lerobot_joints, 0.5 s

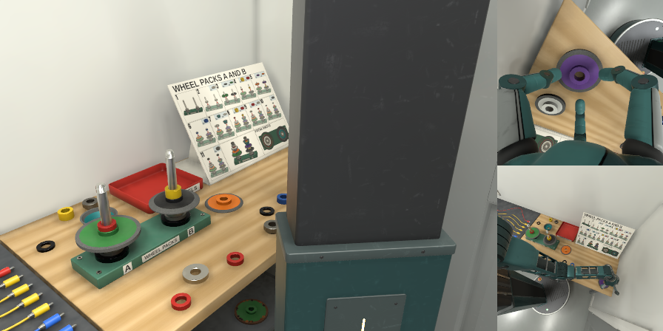R joints 22 19 72 -12 -53 -161, 513 -193 48, 0 0 -100, -80 60 0, 65, tips 0 -41 148, 35 20 148, -35 20 148. Torso joints 837. Base. Camera -628 198 541, 91 -6 -41, -7 -100 -1
{"j1.pos": 21.7, "j2.pos": 18.6, "j3.pos": 72.4, "j4.pos": -12.2, "j5.pos": -52.6, "j6.pos": -161.0, "grip.pos": 44, "thumb_x.pos": 0.0, "thumb_y.pos": -41.0, "thumb_z.pos": 148.2, "index_x.pos": 35.5, "index_y.pos": 20.5, "index_z.pos": 147.7, "middle_x.pos": -35.4, "middle_y.pos": 20.4, "middle_z.pos": 147.7, "t1.pos": 837.0, "forward.pos": 0.0, "left.pos": 0.0, "turn_left.pos": 0.0}

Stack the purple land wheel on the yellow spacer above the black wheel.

{"j1.pos": 21.7, "j2.pos": 19.8, "j3.pos": 64.9, "j4.pos": -13.4, "j5.pos": -46.4, "j6.pos": -159.1, "grip.pos": 36, "thumb_x.pos": 0.0, "thumb_y.pos": -34.8, "thumb_z.pos": 139.9, "index_x.pos": 29.1, "index_y.pos": 16.8, "index_z.pos": 138.1, "middle_x.pos": -28.9, "middle_y.pos": 17.0, "middle_z.pos": 137.9, "t1.pos": 837.1, "forward.pos": 0.2, "left.pos": 0.0, "turn_left.pos": 0.0}
